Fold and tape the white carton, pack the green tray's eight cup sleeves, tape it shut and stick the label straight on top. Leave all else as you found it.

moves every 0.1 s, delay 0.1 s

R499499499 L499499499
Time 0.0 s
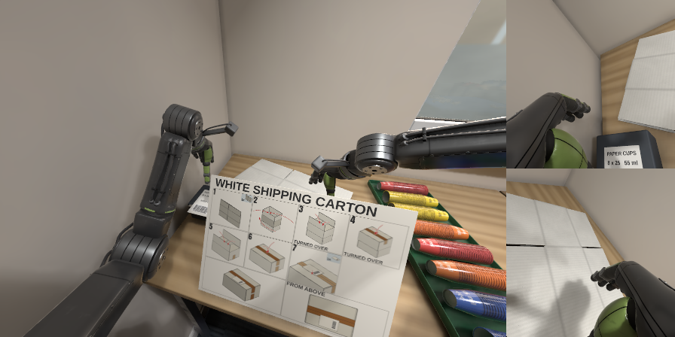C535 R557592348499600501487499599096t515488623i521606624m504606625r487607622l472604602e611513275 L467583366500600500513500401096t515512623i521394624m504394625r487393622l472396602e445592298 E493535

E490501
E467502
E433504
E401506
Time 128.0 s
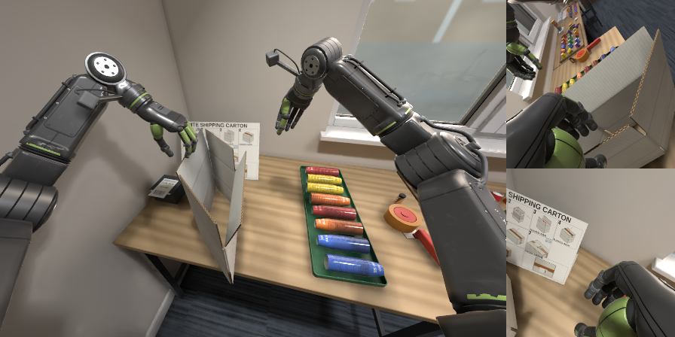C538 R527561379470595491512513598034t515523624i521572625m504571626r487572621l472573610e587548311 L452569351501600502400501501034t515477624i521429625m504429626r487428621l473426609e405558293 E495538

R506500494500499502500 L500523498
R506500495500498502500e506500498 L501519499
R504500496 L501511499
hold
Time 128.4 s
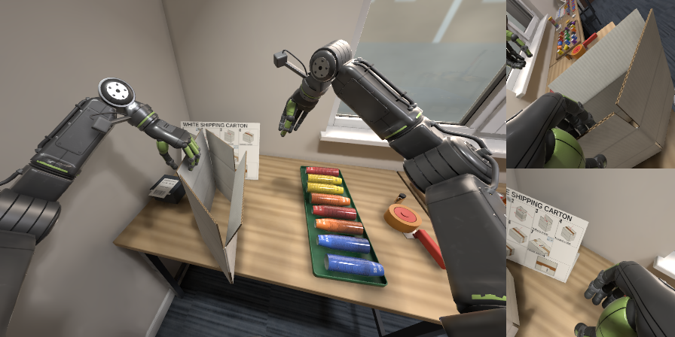C538 R530561377467594490509514599034t515523624i521572625m504571626r487572621l472573610e592549309 L452580351501600502400501500034t515477624i521429625m504429626r487428621l473426609e403566292 E495538

L500499499
hold
hold
hold
L503499498t500495500i500505500m500506500r500505500l500505500
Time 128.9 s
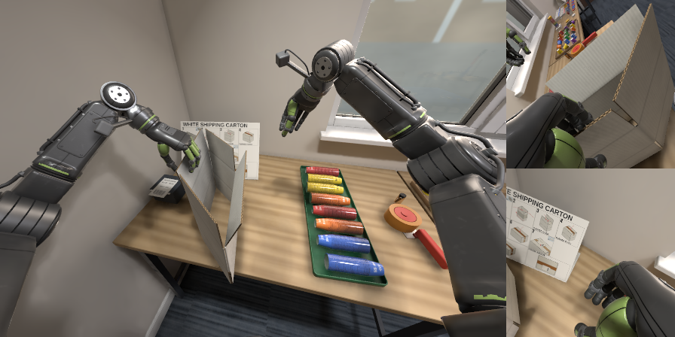C538 R530561377467594490509514599034t515523624i521572625m504571626r487572621l472573610e592549309 L452581351501600502400501500034t515477624i521429625m504429626r487428621l473426609e403566291 E495538

L506499498t500489500i500511500m500512500r500511500l500511500
L508499499t500488500i500512500m500512499r500512500l500512500
L508499499t501493499i500504499m500502499r500506500l500506500
L505499498t500498500i500504500m500505500r500504500l500504500
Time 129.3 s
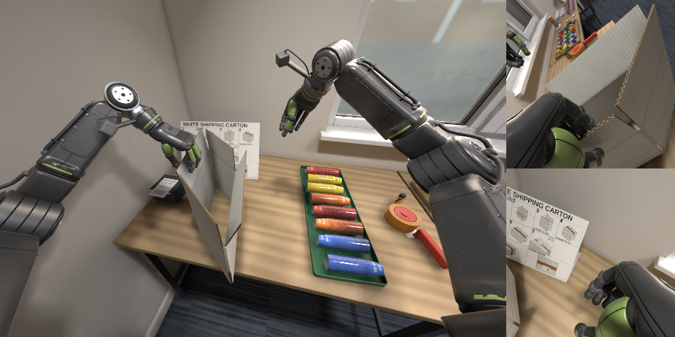C538 R530561377467594490509514599034t515523624i521572625m504571626r487572621l472573610e592549309 L454581351501600502400501500011t515466624i521440625m504440625r487440622l473438609e404566292 E495538

L502499498t500498500i500505500r500505500l500505500
Li500504500
Lt500496500i500506500m500506500r500505500l500505500
Lt500496500i500505500m500506500r500505500l500505500
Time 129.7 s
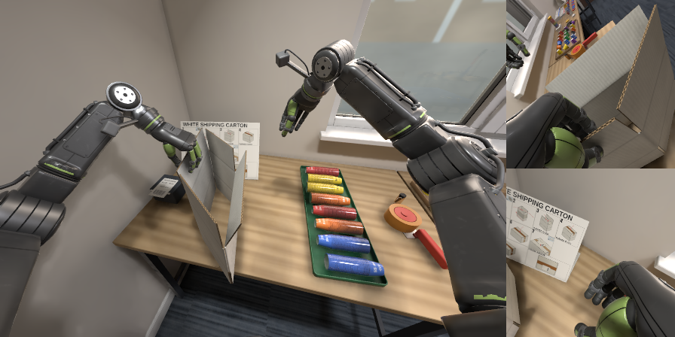C538 R530561377467594490509514599034t515523624i521572625m504571626r487572621l472573610e592549309 L455581351501600502400501500006t515465624i521444625m504445626r487445622l473443609e404566292 E495538

Lt500495500i500505500
Lt501494498i500504498m501502498r500506500l500506500
Lt503480491i499510495m501506496
L500499499t505467483i498516492m501509495r501505498
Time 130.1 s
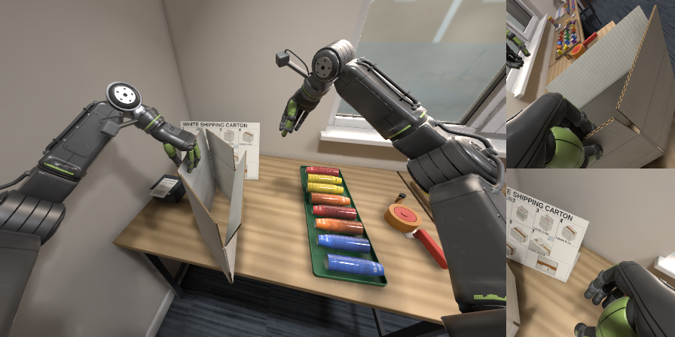C538 R530561377467594490509514599034t515523624i521572625m504571626r487572621l472573610e592549309 L455581351501600502400501500000t515463624i521448625m504448625r487449623l473450610e404566292 E495538

Lt505463480i498518491m501510495r502507497
L502497497501497500500
L503496495501494500500i494518491
L505497493500492500500i496519490r501506497e493498495
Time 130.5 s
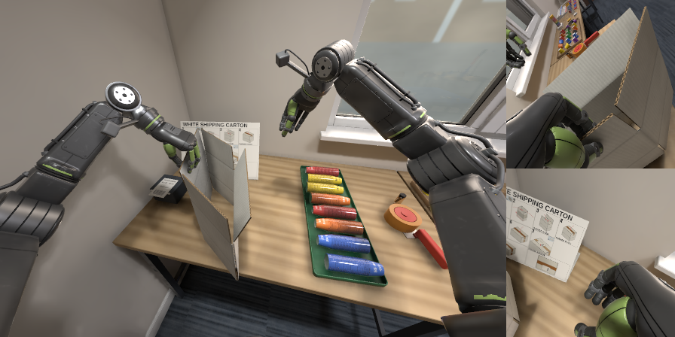C538 R530561377467594490509514599034t515523624i521572625m504571626r487572621l472573610e592549309 L456580350501600503400502496000t517461624i522448625m505449625r488451622l473451609e403566291 E495538

L507499492500490500500i497521490
L509499491500488500500
L511499490500487500500
L513498489500486500500
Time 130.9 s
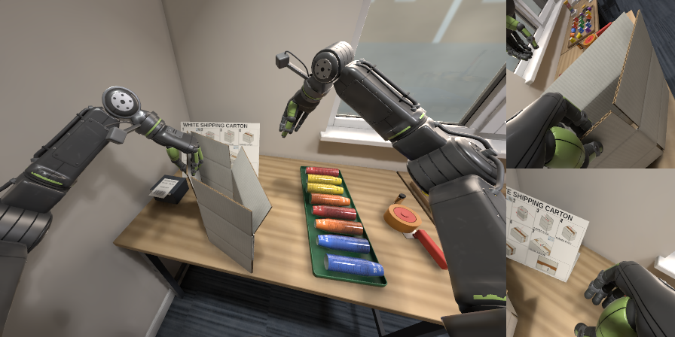C538 R530562377467594490509514599034t515523624i521572625m504571626r487572621l472573610e592550309 L459581347501600503402502479000t517461624i521448625m505449625r488452622l473451609e399567288 E495538

L515499488500484500500
L516499488500483501500
L517499488500482501500
L518499488500481500500t502466481i498521489
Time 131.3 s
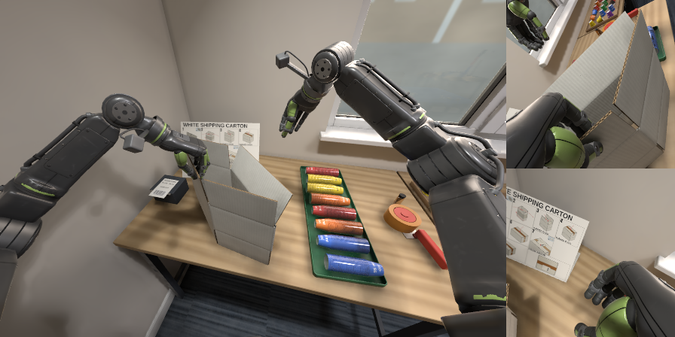C538 R530562377467594490509514599034t515523624i521572625m504571626r487572621l472573610e592550309 L466581342500600503411501455000t517461624i521448625m505449625r488452622l473451609e397568286 E495538

L518498488500481500500
L518498489500480500500
L519499490500480500500
L519499490500480500500
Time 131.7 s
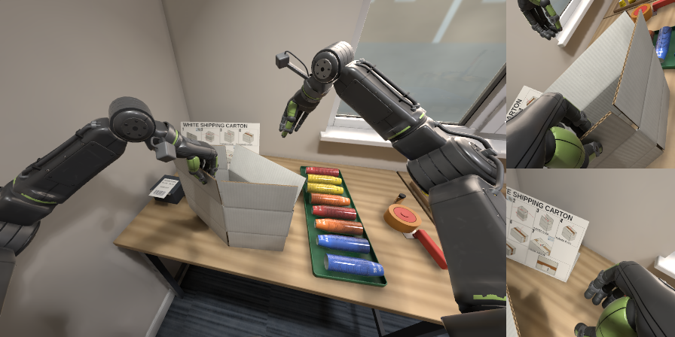C538 R530562377467594490509514599034t515523624i521572625m504571626r487572621l472573610e592550309 L474581338499600503428502431000t516461624i520448625m505449625r488452622l473451609e397566287 E495538

L518499491500480500500
L516498492500480501500
L515498493500480501500
L513499495500481500500
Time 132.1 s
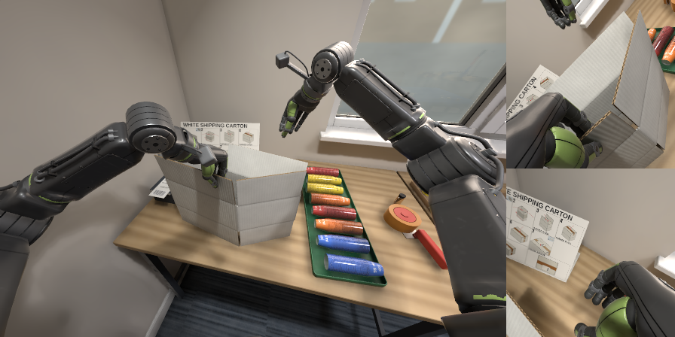C538 R530562377467594490509514599034t515523624i521572625m504571626r487572621l472573610e592550309 L481581335498600503448501414000t516461624i520448625m505449625r488452622l473451609e401564290 E495538

L511499496500482500500
L510499497500483501500
L510499497500484501500e516491511
L509499498500485500500e515491509
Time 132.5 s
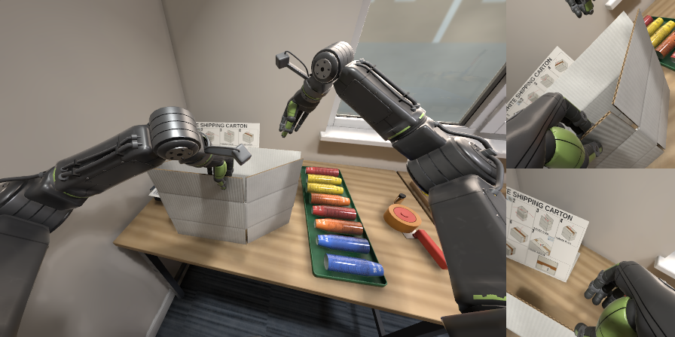C538 R530562377467594490509514599034t515523624i521572625m504571626r487572621l472573610e592549309 L486581334497600502476502403000t516461624i520448625m505449625r488452622l473451609e410560297 E495538

L508498498500486500500e517493509
L507499499500487501500e513489507
L506499499500489501500e512484505
L505499499499491500500e509485503
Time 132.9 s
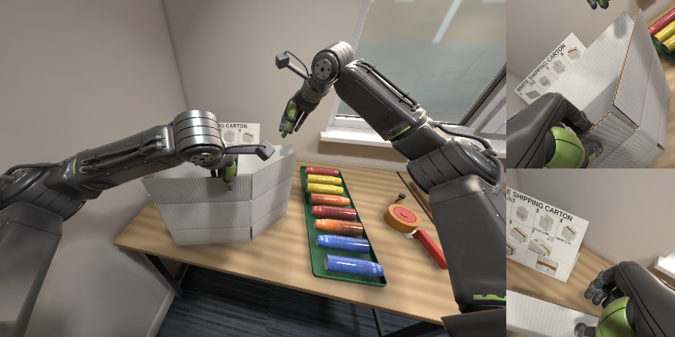C538 R530562377467594490509514599034t515523624i521572625m504571626r487572621l472573610e592550309 L490581334497600502495502400000t516461624i520448625m505449625r488452622l473451609e416555300 E495538

L504498499500493500500t502466481m499508496r501506497e506488502
Le503494501
L499498499500499500500
L499499499m501507497
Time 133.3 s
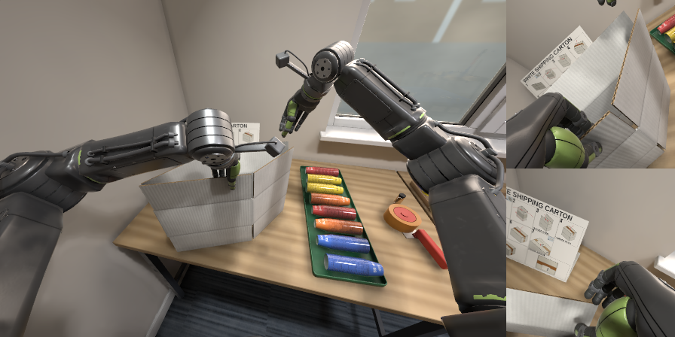C538 R530562377467594490509514599034t515523624i521572625m504571626r487572621l472573610e592549309 L491581334497600502501502400000t515461623i520448625m503450625r488452621l473451609e418551300 E495538

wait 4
L499500499
hold
hold
hold
R496501501500496500500t500501500i500499500r500499500 Lt501482492i500511495m500504498r500503498
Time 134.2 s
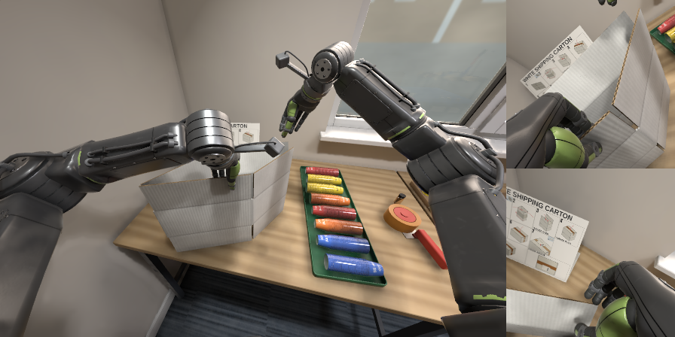C538 R530562377467594490509514599034t515523624i521572625m504571626r487572621l472573610e592550309 L491581334497600502501502400000t515461623i520448625m504449625r488452621l473451609e418552300 E495538

R492504503500493500500 L500499498500499500500t500499500i500501500m500501500r500501500
R490505503500491500500 L502500495499496500500t500502500i500498500m500498500r500498500l500498500e505493501
R491505503500491500500 L503500492498493499500t500500499i499499500m500499500r500499500e505485500
R491504503500491500500 L495499492499494496500t500501500i499497500m500497500r500497500l500497500e491486494
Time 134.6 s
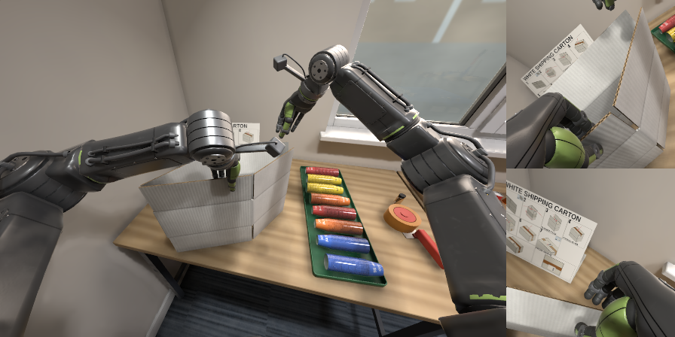C538 R527564378469594486498514599032t515523624i521571625m504571626r487571621l472573610e589551311 L491581333497600500505501400002t515464624i521446625m504448625r488451622l473450609e419548300 E495538

R491505503500492500500 L484499493500498492500t500500499i500499500m500499500r500499500e474493486
R493512501500495500500 L471500494500500489500t500513500i500486499m500485500r500481500l499484500e458505478
R496520499 L463499493500500485500t500515501i501484500r500481501l500479500
R499524498 L460499492500500483500t500512501m500487500r501486500
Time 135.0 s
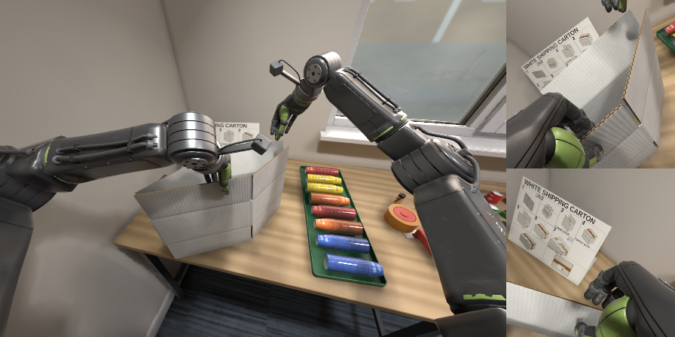C538 R524569379470594483488514598032t515523624i521571625m504571626r487571621l472573610e587554311 L483581331511599500509499400016t515470624i520438625m504440625r487440622l472440610e402550291 E495538

R500525498 L461500492501501483500t500502500i501496500r500494500l500493499
R500526498 L465500493501501485500t499500500i500499500m500496500r500497499l500498500
R500524498 L471500495500500488500t499498500i500501500m500499500r500499500l499500500
R501514499 L480500497500500492500t500499500
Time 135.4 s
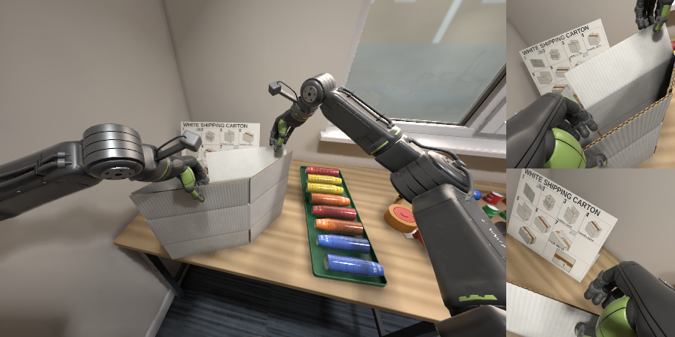C538 R524579380470594483488514598032t515523624i521571625m504571626r487571621l472573610e590560311 L468581328534594501508498400032t515477624i521430625m504430625r488430622l473428609e384558272 E495538

R502509499 L489499497500500495500l500501500
L495499498
R501500499
L501499499500500500500
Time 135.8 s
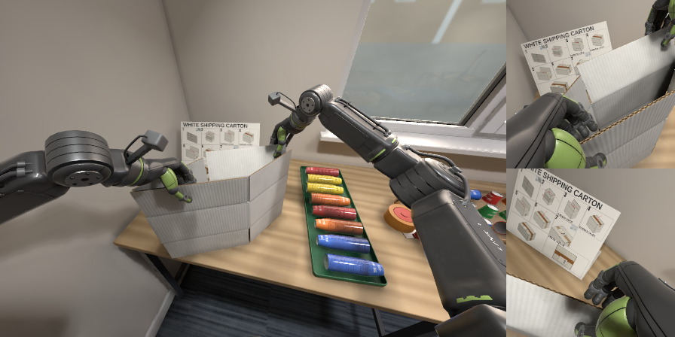C538 R524583380470594483489514598032t515523624i521571625m504571626r487571621l472573610e590561311 L464581327540591501507498400030t515476624i521430625m504431625r488430622l473428609e381560267 E495538

L501499499
Rt500504500i500496500m500495499r500496500l500496500 Lt500497500i500504500m500504500r500503500l500503500
R500499498500504500500m500495500 L500499499499501500500t501491498i500505499m500503499
R500498498501507500500t500505500i500496500m500495500r500495500l500496500 L499499498498501500500t502480494i500510497m500505498r500506500l500506500
R500498497501509500500t500505500i500496500m500496500r500496500l500495500 L499499498497501500500t503471489i499515495m501508497l500504500
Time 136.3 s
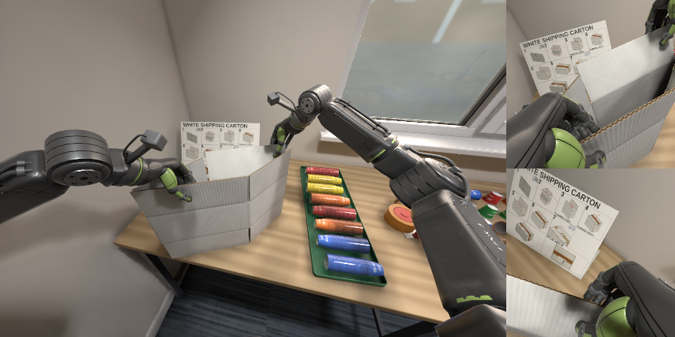C538 R524583379469594485494514599024t515527624i521567625m504566625r487567621l473570610e591561311 L463581327541591499506496400016t516466622i521436624m504434624r488434622l473432609e381560267 E495538

R500498497500509500500i500496500r500497500 L500499498497501500500t503471487i499516495m501509497r500504500l500504500
R500499498t501504499i500499500 Li499512496m500507498r500503500l500503500
Rt501513496i500494498m500496498 Lt502485493i500514495m500505499r500504500l500504500
R500499499500500500500t500504499i500499500m500499500 L500499499t501488495i500514496m500504500r500504500l500504500
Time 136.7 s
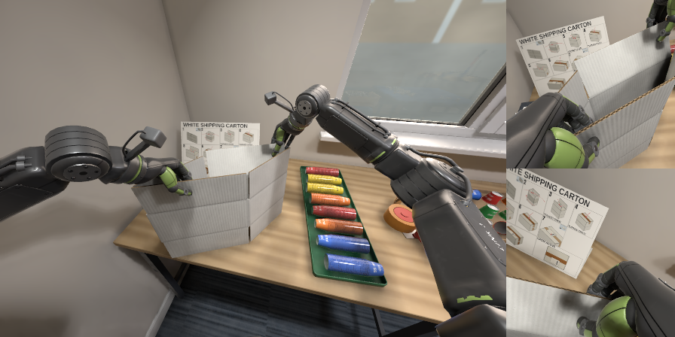C538 R524583379468594488502514599014t515534623i521563625m504563625r487564621l473566610e591561311 L463581327541591496506494400000t517455619i520440623m504441623r488439622l473437609e381559267 E495538

Rt501510497i500495499m500497499r500497500l500497499 Lt502482491i500516494m500505499
R501499499t502518493i500490497m500495499r500495500l500495499 Lt502483492i500515495
Rt504529485i500484493m501492496l500496500 Lt501484493m500505499r500503500l500503500
Rt502520490i500489496m501495498r501495498 Lt500487495i499512496m500504499
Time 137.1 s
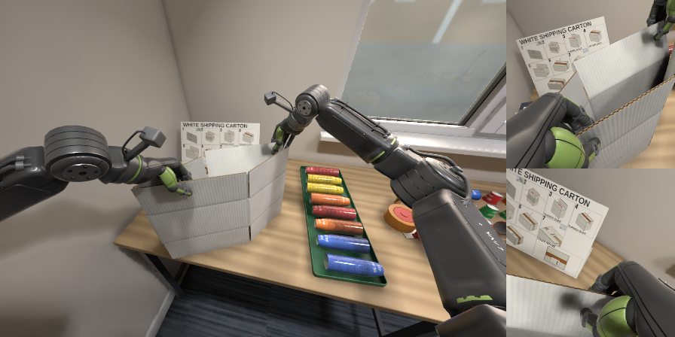C538 R524583379468594487502514599000t516544620i521557623m504559624r487561622l473562609e591561311 L463581327541591497506494400000t518455620i522441624m504442624r488442622l473440609e381559267 E495538

Rt503520489i499489495m500494497r501493497 L500499500t501479489i498518493m500506498
Rt503520489i499488495 L500499503t502477487i498518492
Rt503523488i499485494m500491497r501494498l500497500 L500500503t502475486i499520491m501508497r500502500l500502500
hold
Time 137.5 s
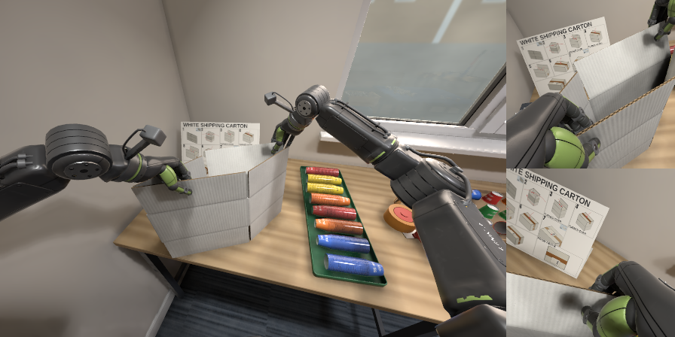C538 R524583379468594487501514599000t516545620i521557623m504559624r488561622l473560609e591561311 L463581328541591497506494400000t516455620i517442624m504443624r488444622l473442609e381560267 E495538

R499498503500501500500t503524488i499484494m501491497l500497500 L503500500501500500500i503520492r500506497
R495498509t503525487m501490496r500494498l500498500 L506499500502501500500t503474486r500506497
R490498514500501500500i498483493l500498500 L509499500503501500500
R487498516 L512499501504501500500i501520491r500502500
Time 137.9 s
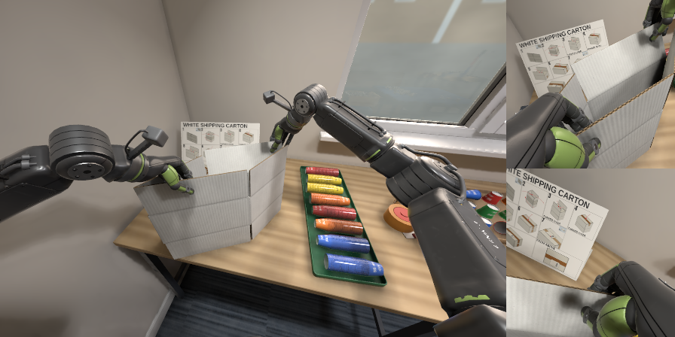C538 R522582383468594488502514599000t516545621i521556624m505559625r487562622l473557609e587560312 L465581328541591499505497400000t518455621i519442625m505444624r487448621l473444609e382560269 E495538

R485498516 L515499501505501500500
R482498516t505525486r501492497 L517499501505501500500
R480498514 L520500501505501500500e509498514
R478498510 L523501501506501500500
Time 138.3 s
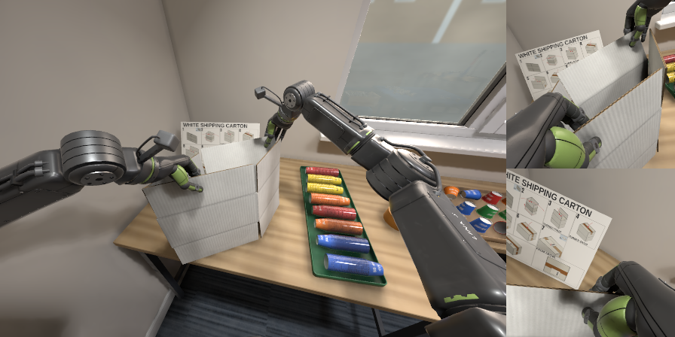C538 R517582390468594488502514599000t514545621i519556624m505559625r487563622l471557610e579559315 L470580329540591505504503400000t519455621i520442625m505446623r487449621l473444609e384560272 E495538

R476499506500501501500 L525502501507501500500
R475501502500502501500 L526503500507502501500
R475502497e485496501 L526503499507503501500t498475486i500522490m500503499
R478500493500503500500 L526500498507503500500
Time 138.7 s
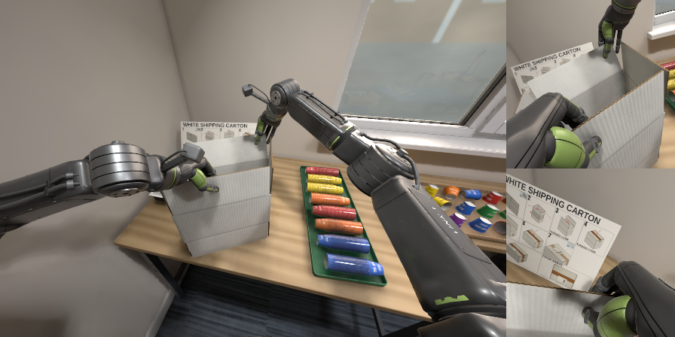C538 R507582393467594488504514599000t514545621i519556624m505559625r487563622l472556609e568556316 L482581329540591514501514401000t519454621i520441625m505445623r487449621l473444609e391560280 E495538

R478499489500504500500 L527500498507504499500
R479499488501504500500 L526501500507504499500
R480499487501504500500t507525486m500489495r501491496l499501500 L524501502507504500500
R481500486500504500500 L522501504506505500500
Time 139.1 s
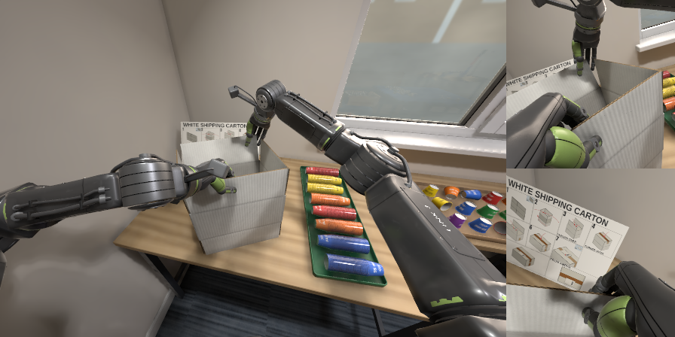C538 R497582389466594491509513599000t514545621i519556624m505559625r487563622l472556609e564556317 L493582330541589521496525403000t520454621i522441625m505446624r487449621l473444609e398563288 E495538

R483500485499504500500i501484493l501500500 L519501505505505499500
R485500485500503500500 L517501505505504499500t496476486m500504498e508503507
R487500486500503500500 L515501504505503499500
R490499488500503500500 L513500504504503499500
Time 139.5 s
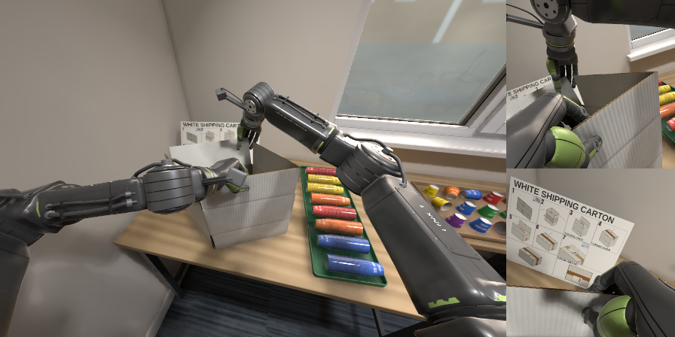C538 R491582384465593492512513598000t515544621i523555624m504559625r488563622l473556609e563556317 L500583333542587525491531405000t520454621i522441625m505446623r487449621l473444609e402564290 E495538

R495498493 L507500502503503500500
R503498500t508526486i497486493 L499500496
R511499507 L491499491499501500500
R520499512500502499500 L483499489497501500500t495477486i497524488m500502499
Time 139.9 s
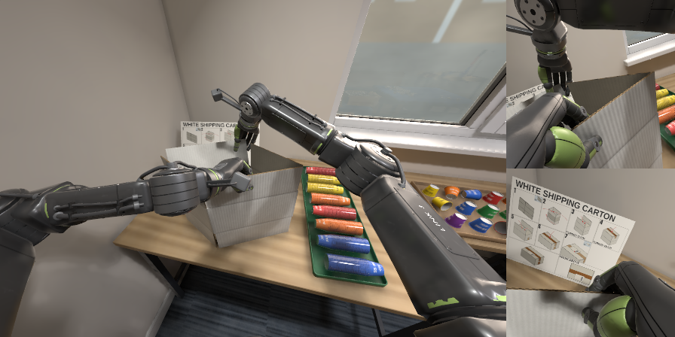C538 R492582384465593492514513598000t515544621i523555624m504559625r488563622l473556609e563556317 L500583333543587526489533406000t520454621i522441626m505447623r487449621l473444609e401564290 E495538

R526499514 L476498491494501500500
R531499514500502499500 L472497495490500501500
R532501511500502499500t508525486i497484492m500488494 L471497500487500501500
R532503507500503499500e518499497 L473498506485501501500t494476486i496522489
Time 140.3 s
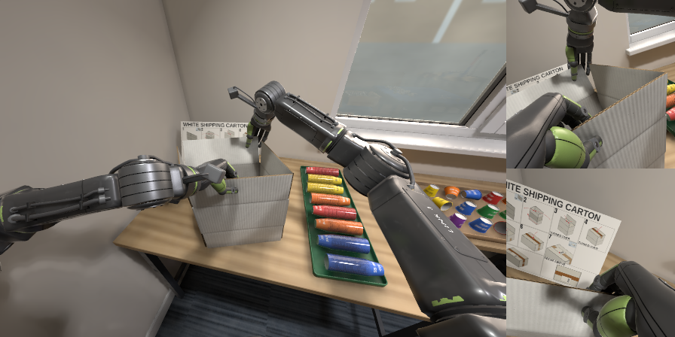C538 R504582390466594493517513598000t516545621i523556624m504559625r488562622l473554609e569557316 L488582330542590513489520403000t520455621i524442625m504445624r487449621l473444609e392562282 E495538

R527504503 L478499509485501501500
R520504501499502499500 L484500509488500501500
R512504500499501499500t503513494i498491496m501495497r500497499 L491501506493500501500t499488494i501512495m500504498r501502499
Rt499500500i500499500m500501500r500501500l500499500 L497501502497500501500t503500500i503502500m500501500r500502499
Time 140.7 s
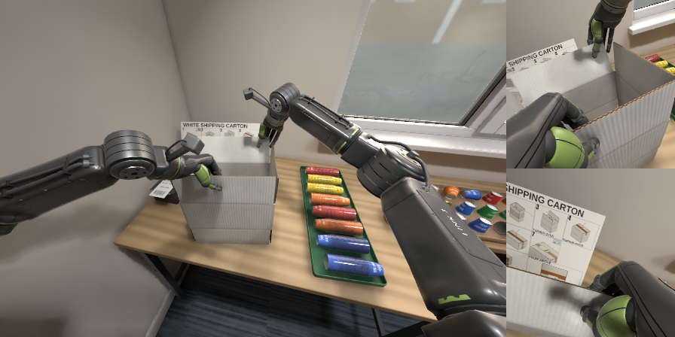C538 R512583391466594494519514597000t517545621i523557624m503558625r488560621l473556609e574557316 L481583333541591498488504401000t516455621i518442624m504443625r487445622l473444609e390560280 E495538

R503503499t499498500i500502500m500503500r500503500l500502500 Lt503502500i503498500m500499499r500500499l500498500
Ri500501500r500503500 L501500499i501497501
Rt499499500 Lt501500499i501497500r500499500l500497500
Rt500497500i500503500m500503500r500504500l500503500 Lt500502500i501496500m500497500r500497500l500496500
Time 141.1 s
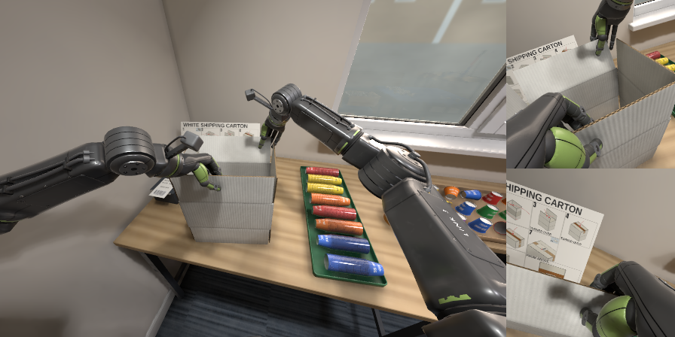C538 R513584391466594493519514597002t517542621i523559625m504560625r488563621l473558609e575558316 L480583334540591497488502401002t519458621i521439625m504442624r487445622l473442609e390560280 E495538

Rt499485502i500509500m500507500r500507500l500509500 Lt498514502i501493500m500491501r499485500l499488500
R500499498t498481503i499508501r500505500l500509500 Lt497517503i500494500m500491501r501486500
Rt498483503i498505501m500505501l500508500 Lt497513502r501491500l500492500
Rt499494501l500506500 Lt498506501i499498500
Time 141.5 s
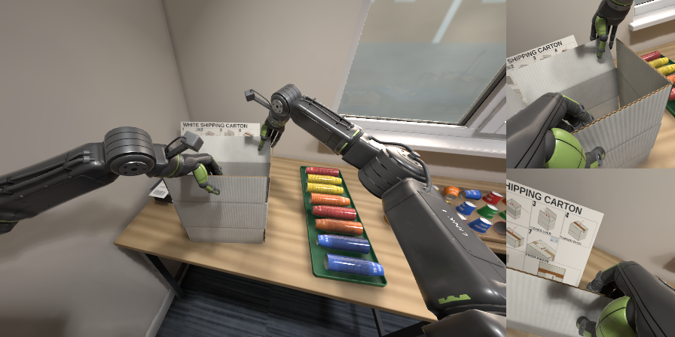C538 R513584391466594493519514597027t515525624i522568625m504567625r488569621l472567609e574558315 L480583333540591497488502401025t516473623i522433625m504433625r487431622l472430609e390560280 E495538

Rt500500501 Lm500499501
Rt500502500
Ri500501500
Lt500500501
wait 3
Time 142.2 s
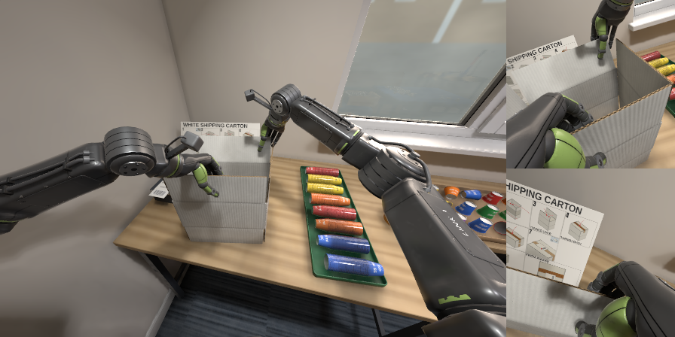C538 R513584391466594493519514597028t515525624i522569626m504568626r488569621l472571609e574558315 L480583333540591497488502401028t515475625i521432625m504432626r487431622l473429609e390560280 E495538

hold
hold
L501499499
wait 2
R501492499t500497500i499503500m500503500r500503500l500503500 L501492499t500503500i500497501m500497500r500497500l500497500
R501484499 L501484499
R500476499 L501476499i500498500e502486502
R500470498 L501470498
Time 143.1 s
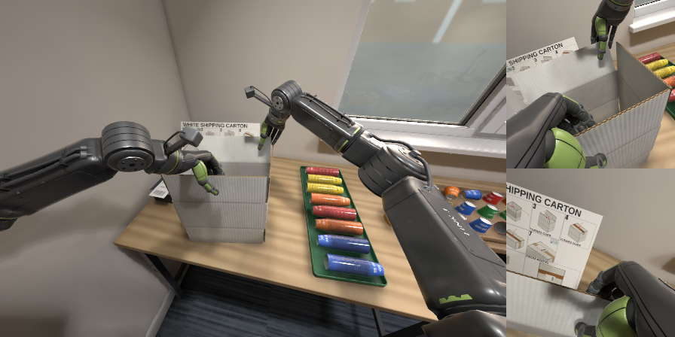C538 R513580391466594493519514597033t515523624i521571626m503571626r488571621l472573609e573554315 L480579333540591497488502401033t515477625i521429626m504429626r487428622l473427609e391556280 E495538

R501467498 L501467498
R503467497500499500500t500495500i500505500m501505500r500505500l500505500 L501468500501502500500t500505500i500495500m500495500r500496500l500495500
R516471491500496501500t500487500i500513500m501513500r500513500l501511500 L501472505504511502500t500516500i500483500m500483500r500486500l500484500
R530475484501493503500 L502475510507521503500t500527500i500472500m500474500r500475500l500479497
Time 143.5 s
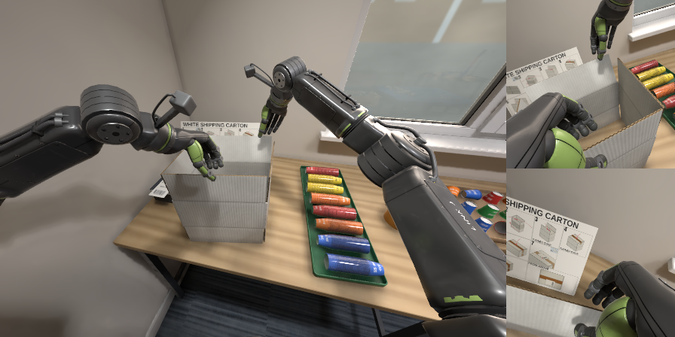C538 R513567391466594493519514597036t515521624i521573626m504572626r488573621l472575609e571548315 L481566334540591497487503401036t515479625i521428625m504428626r487427622l473425609e392551281 E495538

R539480480501493505500e542501490 L503480513508526504500t500529499i500472499m500475501r500474501l500481494
R541486477501494505500l500504500e545505486 L502485515509526504500i500482498m500481499r500480499l499486493
R540493476502495505500e545512483 L501489518510526503500
R539500474502497506500e545517480 L500493519509527503500t500503499m500495499r500495499l499492496
